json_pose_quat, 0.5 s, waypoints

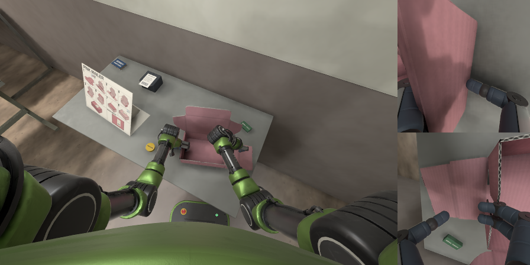R 461 -161 70, 7 -20 -98, 4 98 -20, 46, tips 0 -32 129, 12 31 130, -12 30 131. L 473 128 6, 3 -50 -87, 4 87 -49, 14, tips 0 12 125, 12 -20 131, -12 -18 132. Base. Camera 91 5 971, 46 4 -89, 9 -100 0
{"right": {"position": [0.461, -0.161, 0.070], "rotation": [0.036, 0.014, 0.994, -0.099], "gripper": 0.046, "thumb": [0.000, -0.032, 0.129], "index": [0.012, 0.031, 0.130], "middle": [-0.012, 0.030, 0.131]}, "left": {"position": [0.473, 0.128, 0.006], "rotation": [0.022, 0.016, 0.966, -0.256], "gripper": 0.014, "thumb": [0.000, 0.012, 0.125], "index": [0.012, -0.020, 0.131], "middle": [-0.012, -0.018, 0.132]}, "base": [0.000, 0.000, 0.000]}

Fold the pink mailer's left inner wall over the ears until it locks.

{"right": {"position": [0.461, -0.162, 0.065], "rotation": [0.035, 0.012, 0.994, -0.106], "index": [0.012, 0.031, 0.131], "middle": [-0.012, 0.032, 0.131]}, "left": {"position": [0.470, 0.127, 0.001], "rotation": [0.013, 0.015, 0.964, -0.267], "gripper": 0.012, "thumb": [0.000, 0.013, 0.127], "index": [0.012, -0.018, 0.130], "middle": [-0.012, -0.016, 0.131]}}
